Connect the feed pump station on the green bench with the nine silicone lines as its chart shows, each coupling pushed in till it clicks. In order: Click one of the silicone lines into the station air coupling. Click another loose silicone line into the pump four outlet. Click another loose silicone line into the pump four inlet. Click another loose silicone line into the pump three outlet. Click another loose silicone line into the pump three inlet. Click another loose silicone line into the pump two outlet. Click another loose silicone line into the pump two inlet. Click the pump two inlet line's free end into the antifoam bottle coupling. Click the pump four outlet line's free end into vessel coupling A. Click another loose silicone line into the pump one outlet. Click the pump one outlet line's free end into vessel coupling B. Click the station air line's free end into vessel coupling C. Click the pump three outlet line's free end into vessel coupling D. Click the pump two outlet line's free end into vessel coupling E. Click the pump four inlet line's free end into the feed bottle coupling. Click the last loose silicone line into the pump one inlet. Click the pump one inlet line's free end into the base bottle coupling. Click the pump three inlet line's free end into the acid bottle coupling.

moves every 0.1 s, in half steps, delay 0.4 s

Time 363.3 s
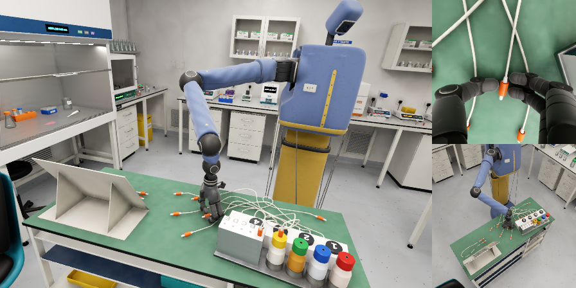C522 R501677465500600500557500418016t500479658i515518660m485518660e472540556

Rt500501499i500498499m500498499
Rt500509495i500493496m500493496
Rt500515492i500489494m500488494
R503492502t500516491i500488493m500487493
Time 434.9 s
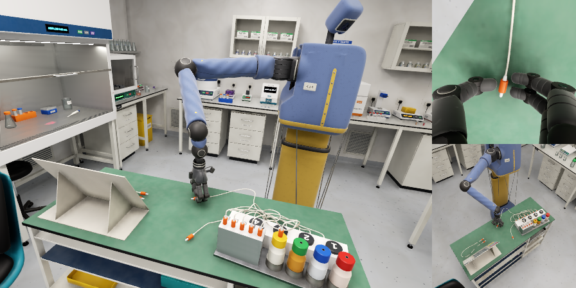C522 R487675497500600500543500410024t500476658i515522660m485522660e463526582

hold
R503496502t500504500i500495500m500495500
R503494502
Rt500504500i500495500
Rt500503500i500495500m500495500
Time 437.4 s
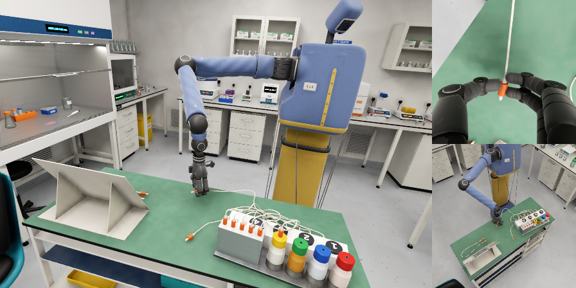C522 R486667497501600500543500410006t500484658i515512660m485513659e462523586

R506472502497500501500
R522454500489500498500e493484536
R550436499477500492500e488480578
R577426500467502488500
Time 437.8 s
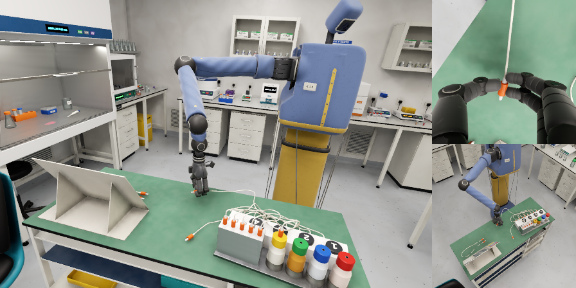C522 R487667497501600500543500410006t500484658i515512660m485513659e462523585

R593430500462504485500
R602436497460504481500
R605440492459506478500
R607444486460508474500e502514592
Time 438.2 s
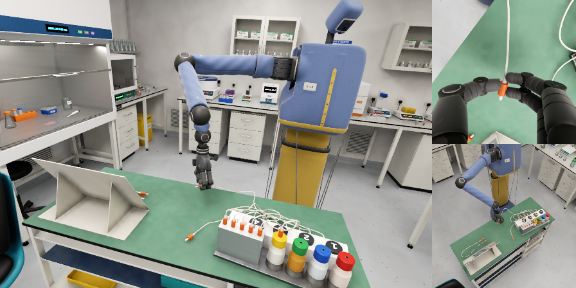C522 R491658496503600492542491410006t500484658i515512660m485513659e461520594

R607450481461510472500e503514576
R611452476460510469500e506522561
R609456475462512471500e505528544
R609460471461516468500e502528523
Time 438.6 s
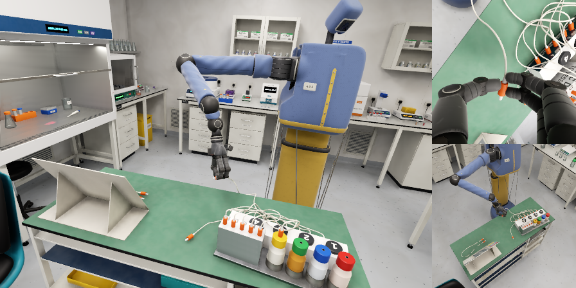C522 R515643494515591461535458416006t500484658i515512659m485513659e460522616

R607462467463518464500
R608464463465518463500
R609466456465520463500
R602470449467522462500
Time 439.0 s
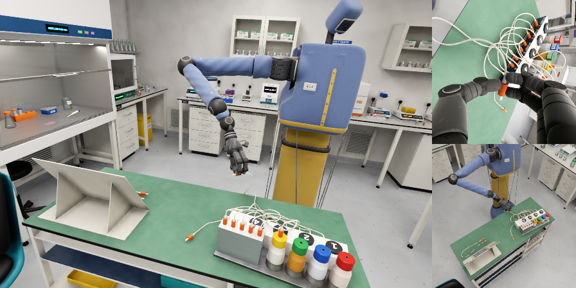C522 R538633488527573437516432429006t500484658i515511659m485513659e460526625

R596472436470524459500e516596401
R582478422471526457500e524606389
R563486410472528458500e538620386
R548492407476528460500e550624397
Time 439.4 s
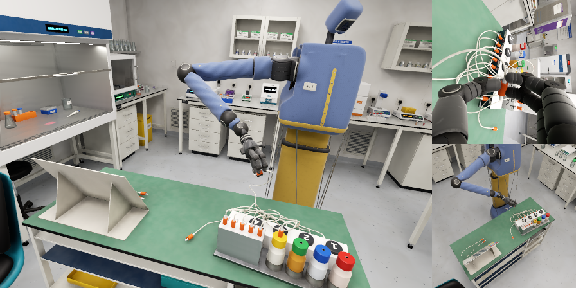C522 R558626479532551420491418444006t500484658i515511659m485513659e461535618

R546494406477528461500e563626395
R545494408478530460500e575626396
R544494407481530459500e587624399
R544494407483532460500e598624404
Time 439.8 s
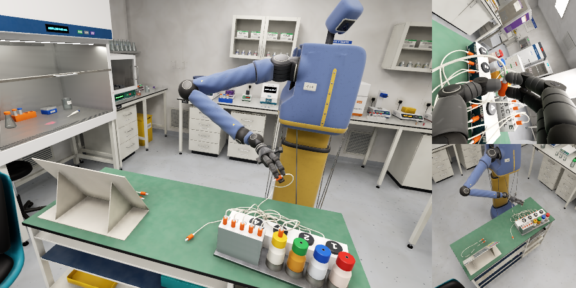C522 R576621460526523406454417467006t500484658i515511659m485513659e465556595

R535500406483534460500e608618408
R524508401485536457500e618612414
R505518396486536455500e621602424
R486528396487538454500e621592431
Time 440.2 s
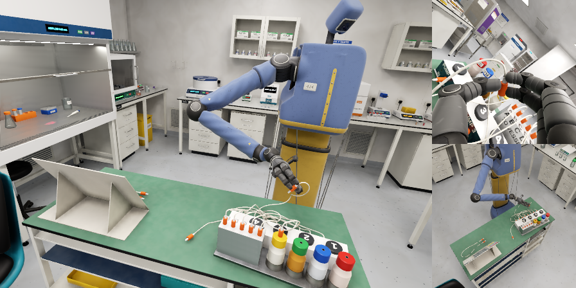C522 R584619439510504401427432490006t500484658i515511659m485513659e480581573

R472534401489538455500e621588450
R467530404491536459500e627596477
R467524419495530468500e611584494
R477518444498516484500e564542494
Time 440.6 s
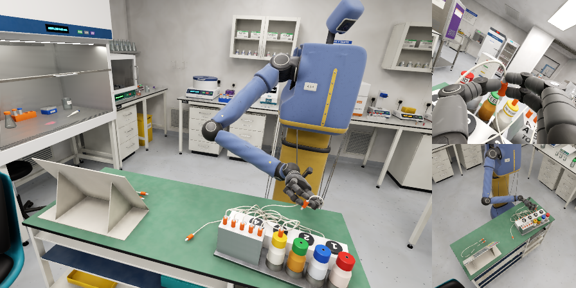C522 R587620420489495401412455512005t500484658i515511659m485513659e503603554

R487510468e523510491
R494502487
hold
R504498500
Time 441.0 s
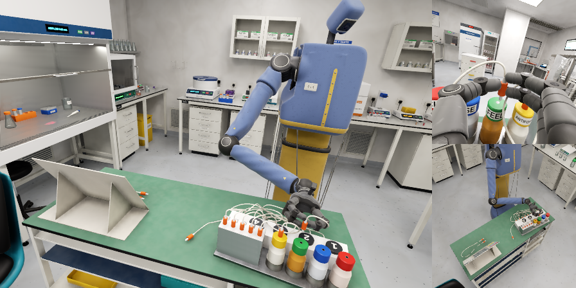C522 R579627399464495407408483536005t500484658i515511659m485513659e527621548

hold
R504498500
hold
hold
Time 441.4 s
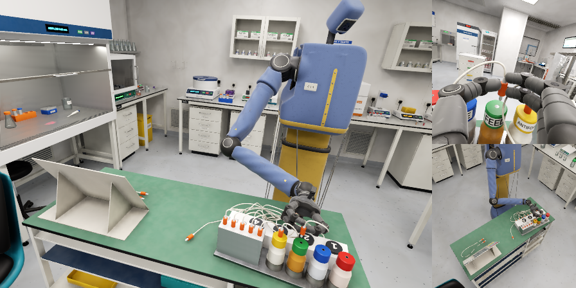C522 R577628395462495408409485538005t500484658i515511659m485513659e529622547

R504500500495500497500
R507504500490500493500
R509508501490500493500
R506508502
R503510502
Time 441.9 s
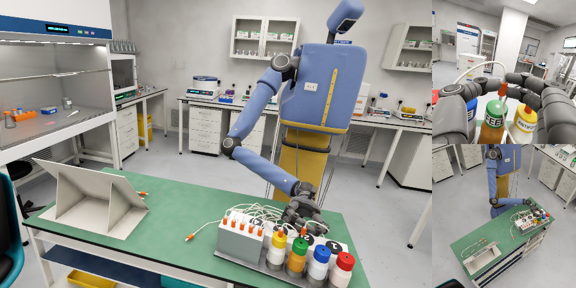C522 R577628395462496408409485538005t500484658i515511659m485513659e530622547

R502512501
R502512501
R504510500
R504508500e499498497
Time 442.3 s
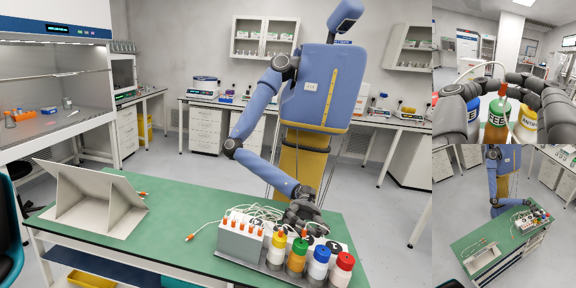C522 R578630395462492408408491539005t500484658i515511659m485513659e532624547

R504508500
hold
hold
hold
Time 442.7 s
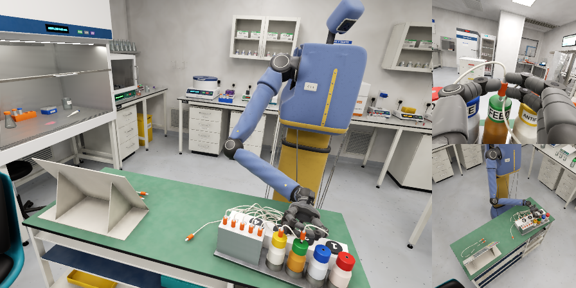C522 R577633395462492408408490539005t500484658i515511659m485513660e533625548

R502496501t500512493i500490495m500489494
R501488503t500510495i500492497m500491496
R502486501
R503490502t500507496i500494498m500493497
